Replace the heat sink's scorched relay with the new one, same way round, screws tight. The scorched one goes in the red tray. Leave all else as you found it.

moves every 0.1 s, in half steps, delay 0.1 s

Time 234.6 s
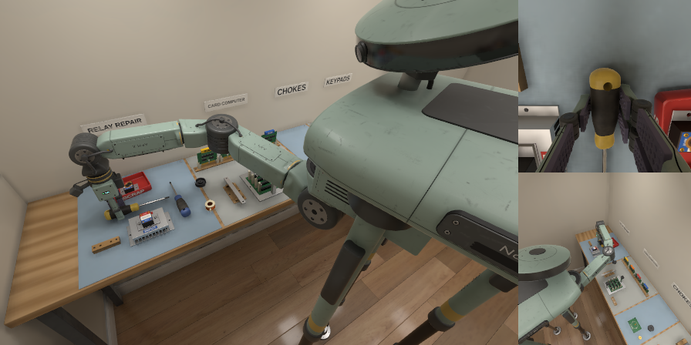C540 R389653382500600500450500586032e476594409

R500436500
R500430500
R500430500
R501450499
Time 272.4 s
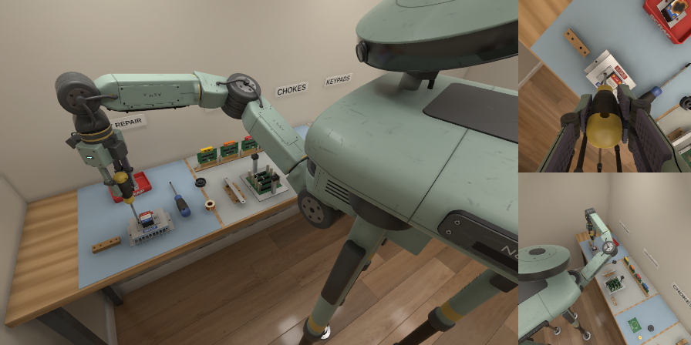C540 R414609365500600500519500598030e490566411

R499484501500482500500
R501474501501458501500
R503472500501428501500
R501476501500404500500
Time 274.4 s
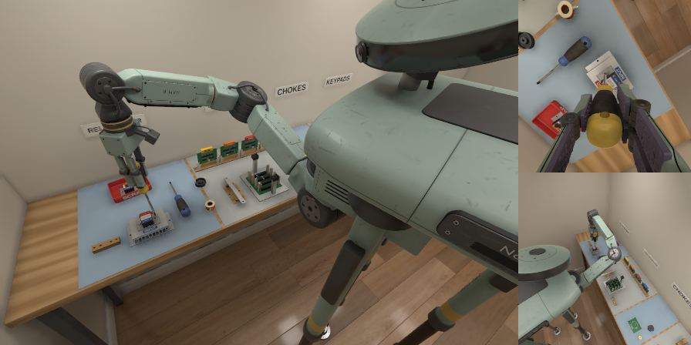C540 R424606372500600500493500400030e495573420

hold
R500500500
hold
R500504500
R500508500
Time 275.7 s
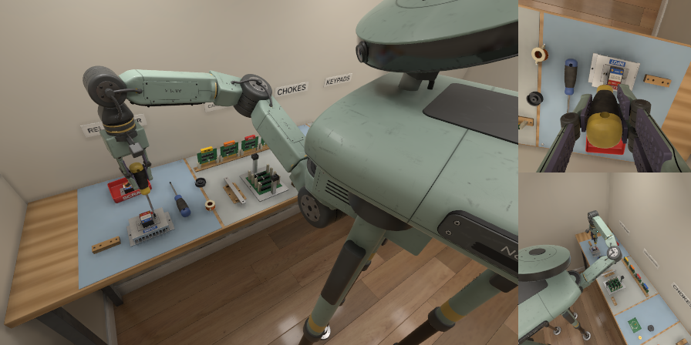C540 R424608373500600500419500441030e498569419

R501506499500612500500e504496501
R501506499500612500500e500504503
R501506499499612501500e503502503
R501506499499614501500e500506503
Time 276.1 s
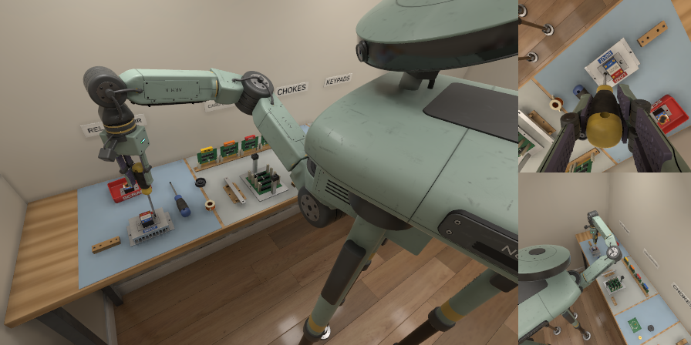C540 R424608372500600500402500522030e499566419

R501504499499616501500e500500500
R500504497500614500500e499504501
R499504499500612500500e500498500
R499504499500612500500e497502500
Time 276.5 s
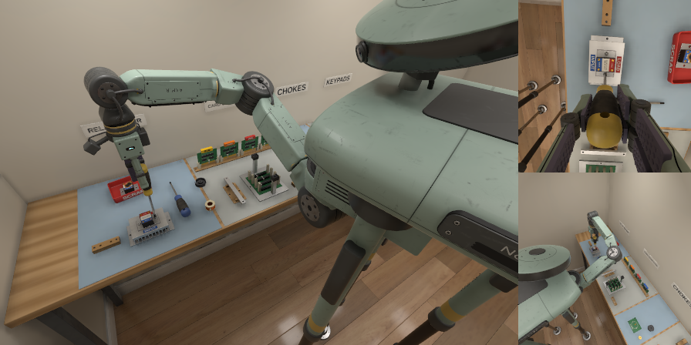C540 R424608372500600500454500589030e499567419

R499504499499612501500e500500500
R499504499501612501500e499506501
R499504499501614501500
R497504500500614500500e499500499
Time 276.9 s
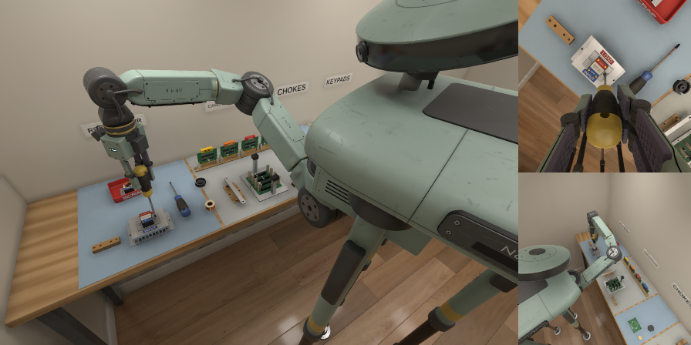C540 R424608372500600500536500593030e499567419

R497504500499612501500e499504501
R497504500500614500500e496506501
R497504500501614501500e500500500
R497504500501608501500e496508501
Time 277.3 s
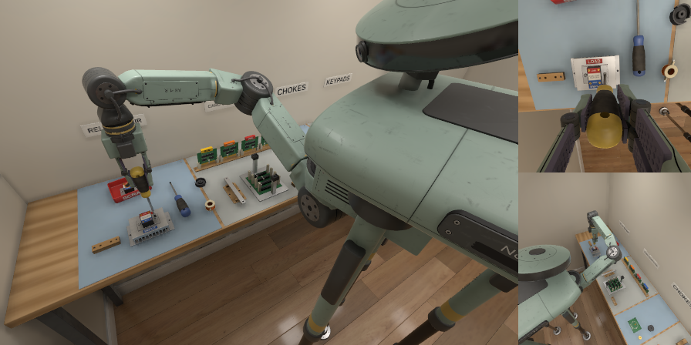C540 R424608372500600500594500534030e498566419

R499504501500564500500
R499504501500522500500
hold
hold
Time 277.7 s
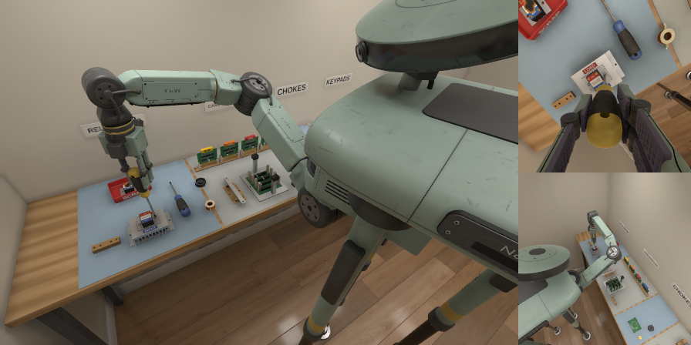C540 R423608372500600500600500494030e498567419

R499494501
R499488501500492500500
R501488499501452501500
R501494499500408500500
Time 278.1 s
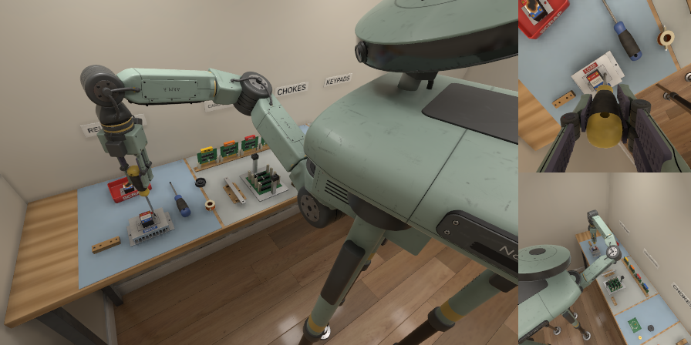C540 R423607372500600500600500501030e498567418

R501498499500392500500
R503500500500390500500e485536507
R503500500501388499500
R501500501501388499500e496510501
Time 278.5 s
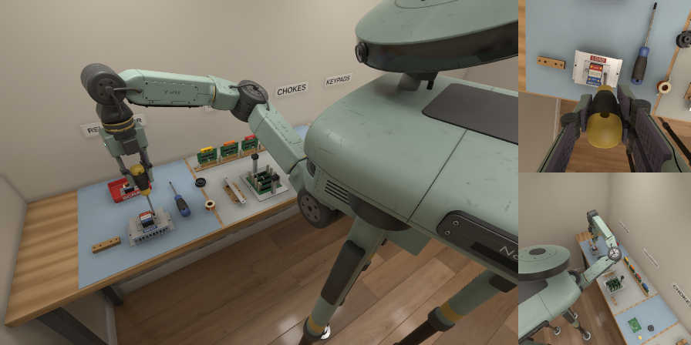C540 R424606372499600500567500574030e495573420

R501500501500390500500
R503500500500388500500e503498503
R501502501500388497500e503494500
R500500503501388499500e500500500
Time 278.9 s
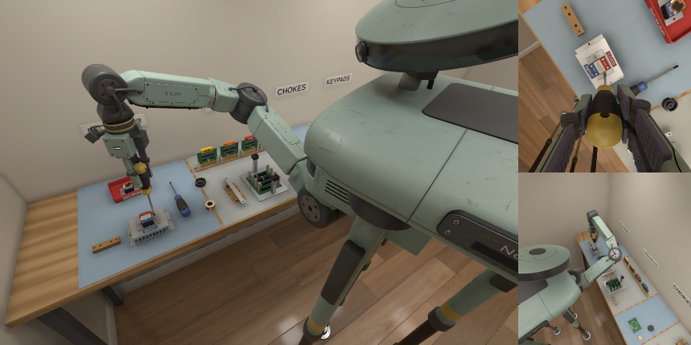C540 R424606372499600500489500599030e495575420

R499500501500386500500e503498500
R500500500500388500500
R501498501500388500500e501500501
R500500503500388497500e500498500
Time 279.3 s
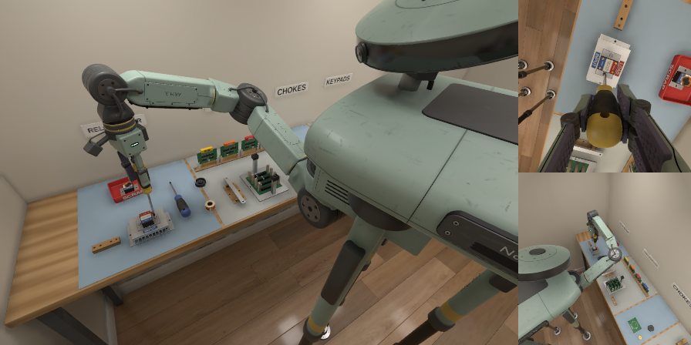C540 R424607372499600500418499557030e495575421

R499500501500386497500e500500500
R497500500500386500500e501496499
R499500501500390500500
R499498501500386500500e501496499
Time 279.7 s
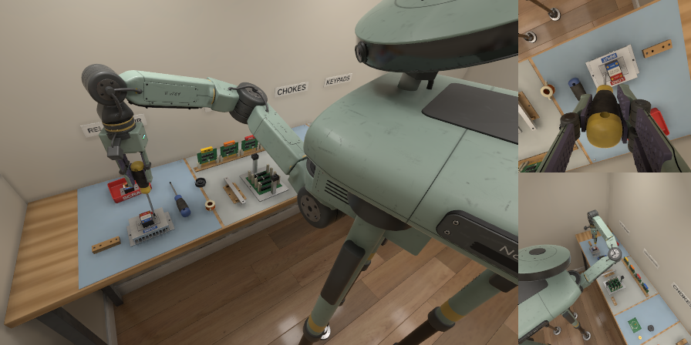C540 R424607373500600500403500475030e495575420

R497500500500386500500
R499500499500388500500e499498499
R499500499501388499500e499498499
R499500499501394499500
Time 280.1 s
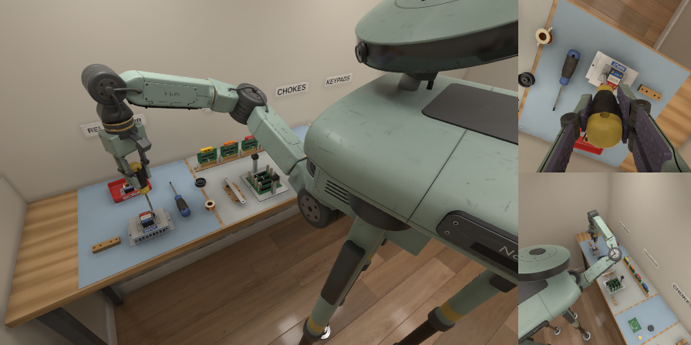C540 R423607373500600500456500410030e494575420

R499508499500436500500
R499514501500484500500
R501510501500544500500
R501504501500590500500
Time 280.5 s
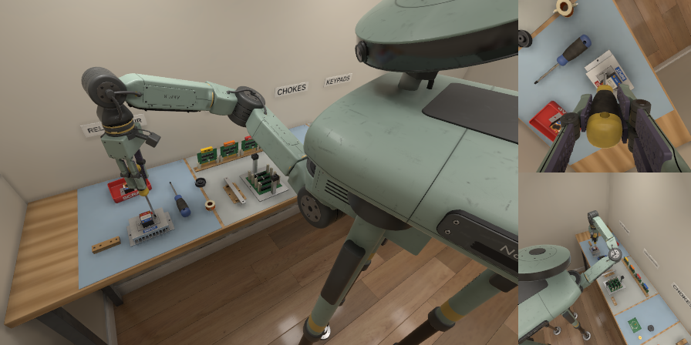C540 R423608373500600500487500401030e493577421

R501504501500608500500e517466497
R501504501500614500500
R503504500500614500500e513482498
R501504499500616500500
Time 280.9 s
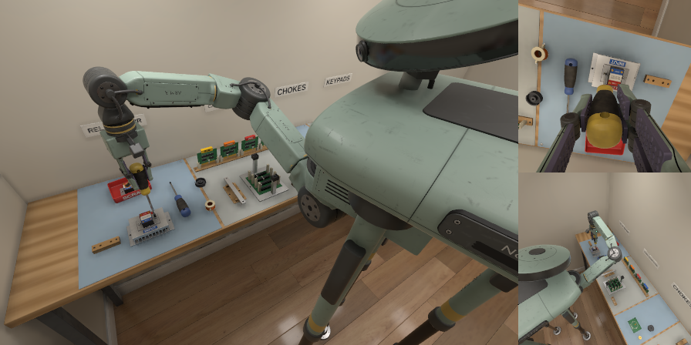C540 R424608373500600500419500442030e497571420

R501504499500612500500
R501504499499614501500e510484498
R501504499500616503500e504496501
R501504499499614501500e500504503
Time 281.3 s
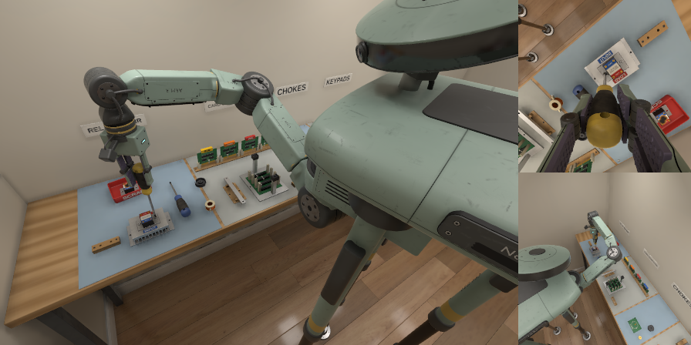C540 R424608373500600500403500523030e499567419

R500504497499614501500e501500501
R500504497499612501500e499502501
R499504499499612501500e500500500
R499504499499614501500e499504501
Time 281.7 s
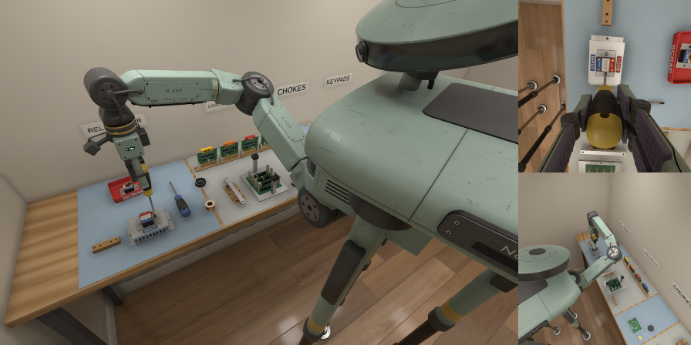C540 R424608372500600500453500588030e499567419

R499504499499616501500e497502500
R499504499501614501500e499502501
R497504500501614501500e500500500
R497504500499612501500e499504501
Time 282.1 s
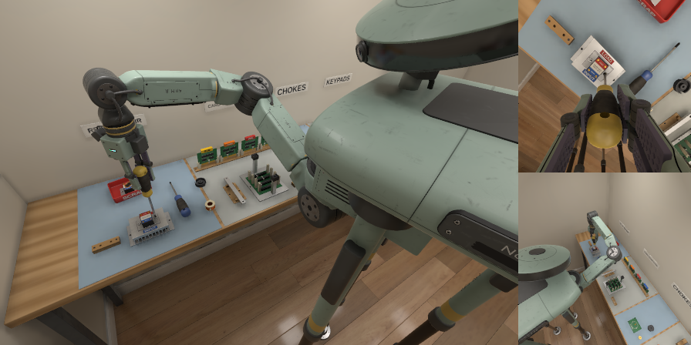C540 R424608372500600500537500593030e498567419

R496504501499612501500e500502500
R497504500501612501500e501496499
R497504500501614501500e500498500
R497504503501606501500e499504501
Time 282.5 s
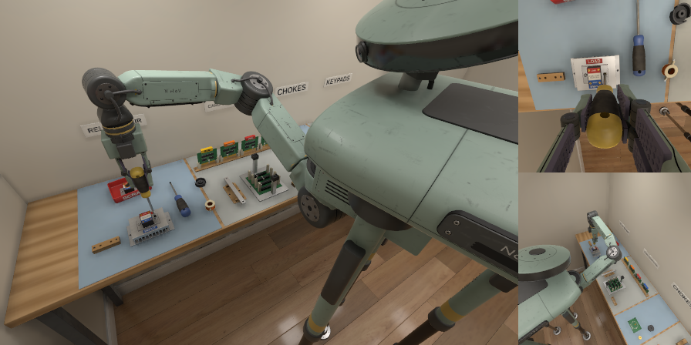C540 R424608371500600500594500534030e498566419

R497504503500566500500
R499504501500526500500
hold
hold
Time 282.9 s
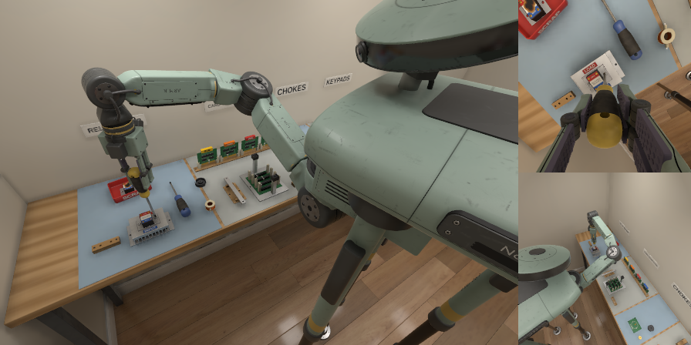C540 R423608372500600500600500494030e498567419

R499494501
R500488500500492500500
R501488499501452501500
R503494500501412501500
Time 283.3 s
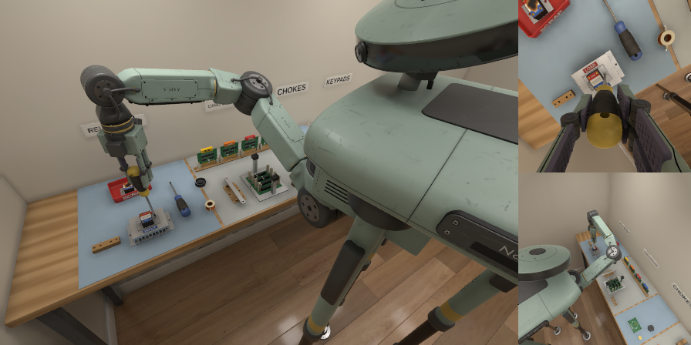C540 R423607372500600500600500502030e498566418

R500498500500392500500
R501500501500388497500e482538507
R503500500501386499500
R503500500500386500500e494516503
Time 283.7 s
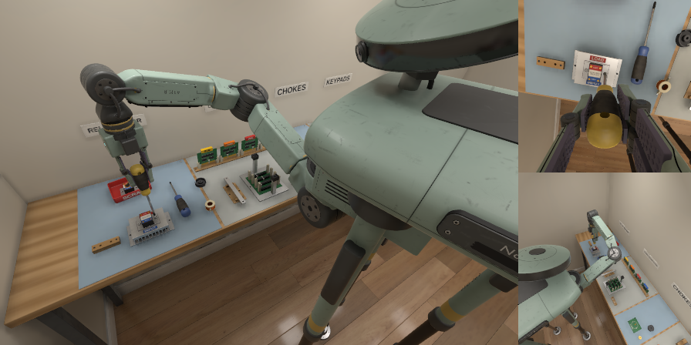C540 R424606372500600500567500574030e495572420

R501500501500390500500e501502501
R501500501500388500500e499502501
R501500501500388500500e501498501
R501500501501388499500
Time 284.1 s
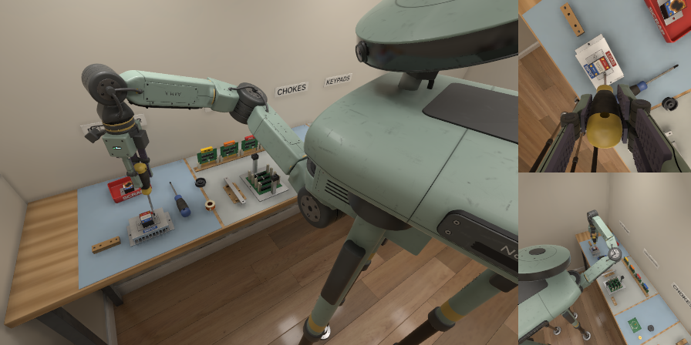C540 R424606372499600500489500599030e495575421

R500500503501388499500e504492499
R499502501499388499500
R499500501499388499500e503498500
R499500501500388500500e500500500
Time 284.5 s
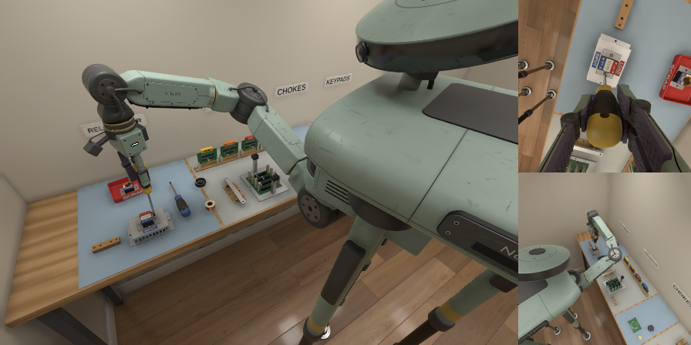C540 R424607372500600500418500557030e495575421

R499498501500386500500e497504500
R499500501500388500500e500498500
R499500501501388499500
R500500500500390500500e501496499
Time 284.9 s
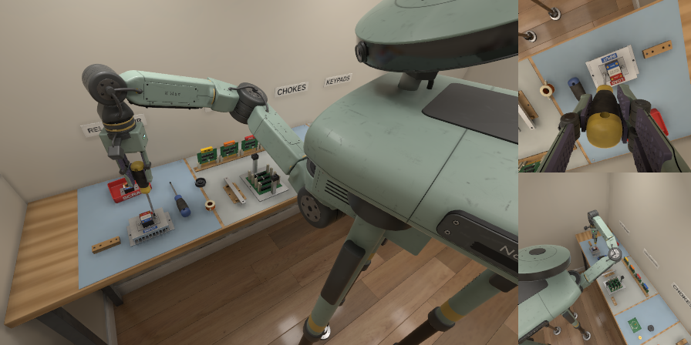C540 R424607373500600500403500474030e495575421

R499500499500388500500e501496499
R497498500500388500500e497504500
R497500500500386500500e499498499
R499502499501396499500
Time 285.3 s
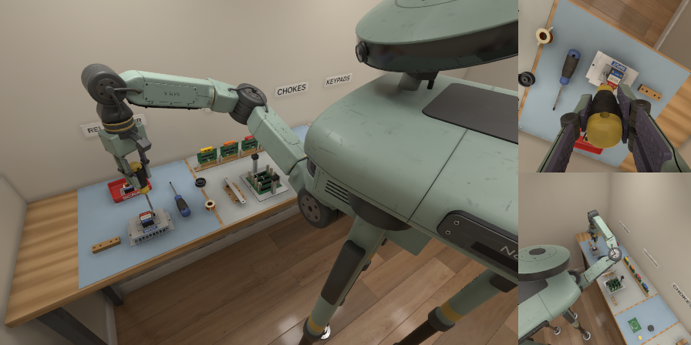C540 R423607373500600500456499410030e494575420

R501506499500436500500
R500512500500484500500
R499510501500544500500
R501504501500590500500
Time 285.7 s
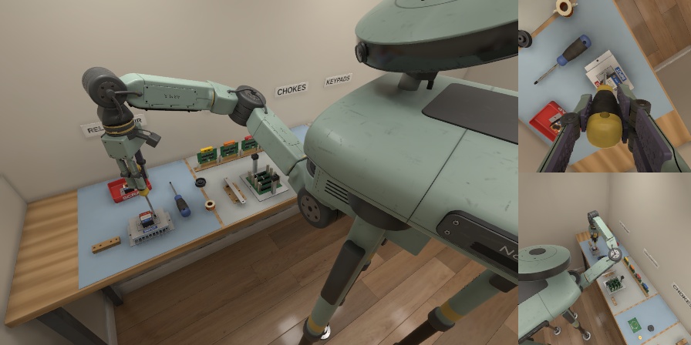C540 R423608373500600500487500401030e494577421

R503504500501608501500
R503504500500614500500
R501504501500612500500e511480497
R500504500500612500500
